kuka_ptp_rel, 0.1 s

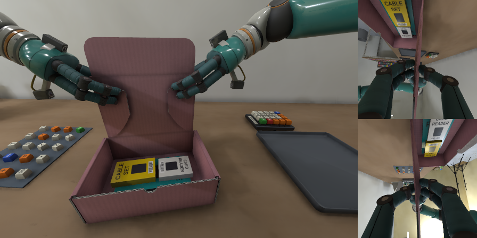R joints 77 48 -70 80 -42 55 18, 497 0 195, -13 83 -54, -99 -15 1, 5, tips 0 -10 145, 12 11 147, -12 13 145. L joints 87 73 -98 96 -13 42 -3, 477 138 190, 6 -85 -52, 100 8 -2, 6, tips 0 10 144, 12 -12 146, -12 -14 146. Torso joints 489. Base. Head 0 28. Camera 199 0 275, 88 0 -47, 0 -100 0

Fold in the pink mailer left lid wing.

R: PTP_REL {A1 -0.27, A2 0.38, A3 -0.01, A4 0.49, A5 0.01, A6 -0.46, A7 0.29}
R: GRIP(9.2)
R: SET_thumb({thumb_x 0.0, thumb_y -1.8, thumb_z -0.1})
R: SET_index({index_x 0.0, index_y 2.1, index_z -0.2})
R: SET_middle({middle_x 0.0, middle_y 1.7, middle_z -0.2})
L: PTP_REL {A1 -0.13, A2 0.42, A3 0.00, A4 0.45, A5 0.04, A6 -0.43, A7 0.00}
L: GRIP(10.4)
L: SET_thumb({thumb_x 0.0, thumb_y 1.7, thumb_z 0.4})
L: SET_index({index_x 0.0, index_y -1.9, index_z 0.3})
L: SET_middle({middle_x 0.0, middle_y -2.0, middle_z 0.2})
